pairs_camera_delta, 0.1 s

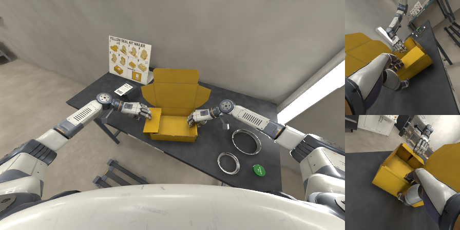R 131 67 702, -21 57 79, -98 -17 -14, 17, tips 15 33 123, 21 65 125, 4 66 125, -12 65 121, -28 64 110. L -170 22 686, 42 49 77, -91 16 39, 45, tips 16 -26 124, 21 -87 125, 4 -85 124, -12 -81 122, -27 -82 109. Base. Head 0 54. Camera 646, 0 -59 -81

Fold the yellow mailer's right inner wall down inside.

R: position x=+4 y=-1 z=+3 rotation rx=-0.2 ry=-1.2 rz=+1.7 grip=-17 thumb thumb_x=+2 thumb_y=+17 thumb_z=-5 index index_x=-1 index_y=-17 index_z=-5 middle middle_x=+0 middle_y=-7 middle_z=-3 ring ring_x=+1 ring_y=-6 ring_z=-2 little little_x=+1 little_y=-4 little_z=-1 | L: position x=-2 y=+7 z=+10 rotation rx=-0.3 ry=-1.9 rz=+1.2 grip=-15 thumb thumb_x=+0 thumb_y=+0 thumb_z=+0 index index_x=+0 index_y=+8 index_z=+0 middle middle_x=+1 middle_y=+8 middle_z=+0 ring ring_x=+0 ring_y=+0 ring_z=+0 little little_x=+0 little_y=+0 little_z=+0 | base forward=+0 left=+0 turn_left=+0.0 | head pan=+0.1 tilt=-0.1
